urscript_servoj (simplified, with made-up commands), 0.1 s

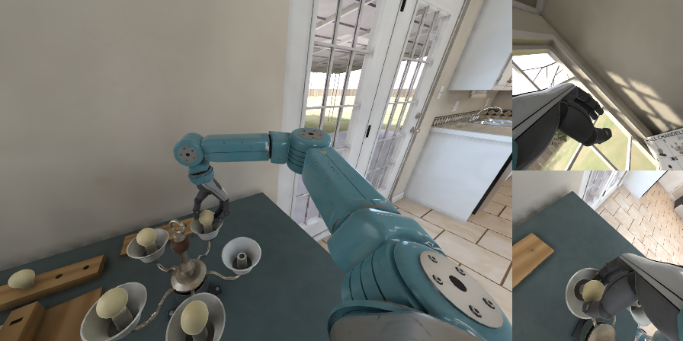R joints 121 53 -105 95 97 -101 162, 527 -324 190, 22 36 -91, -48 -77 -43, 39, tips 15 19 124, 22 73 126, 4 73 125. L joints 155 42 -62 38 70 -88 -7, 535 472 699, 57 0 -82, -82 0 -57, 30, tips 16 -24 124, 21 -69 125, 4 -69 125. Torso joints 212. Base. Head -54 25. Camera 163 -75 538, 53 -74 -42, -81 -58 0
right: servoj([2.1151, 0.9315, -1.8266, 1.6642, 1.7014, -1.7605, 2.8244])
right: rq_move(150)
right: set_thumb([0.015, 0.019, 0.124])
right: set_index([0.022, 0.073, 0.126])
right: set_middle([0.004, 0.073, 0.125])
left: servoj([2.7023, 0.7375, -1.0790, 0.6622, 1.2148, -1.5279, -0.1263])
left: rq_move(176)
left: set_thumb([0.016, -0.024, 0.124])
left: set_index([0.021, -0.069, 0.125])
left: set_middle([0.004, -0.069, 0.125])
set_torso([0.212])
set_base([0.000, 0.000, 0.0000])
set_head([-0.9508, 0.4361])

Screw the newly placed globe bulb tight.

right: servoj([2.1208, 0.9545, -1.8275, 1.6876, 1.6229, -1.7217, 2.3986])
right: rq_move(136)
right: set_thumb([0.015, 0.014, 0.124])
right: set_index([0.022, 0.078, 0.126])
right: set_middle([0.004, 0.078, 0.125])
left: servoj([2.7045, 0.7352, -1.0793, 0.6586, 1.2141, -1.5280, -0.1275])
left: set_thumb([0.016, -0.025, 0.124])
set_base([0.000, 0.000, 0.0002])
